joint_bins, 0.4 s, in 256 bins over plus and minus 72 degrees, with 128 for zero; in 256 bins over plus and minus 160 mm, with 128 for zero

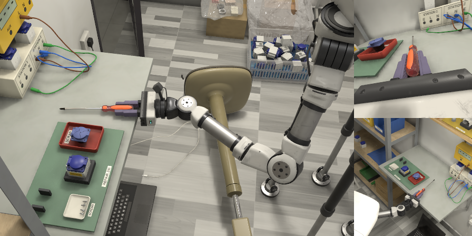R joints -54 37 104 107 46 -41 99, 817 -208 15, 96 -29 -2, -29 -96 0, 22. Torso joints 680. Base. Camera 883 662 1066, -18 -59 -79, -96 29 0

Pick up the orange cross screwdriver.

128 147 122 147 87 112 149 1 128 128 128 128
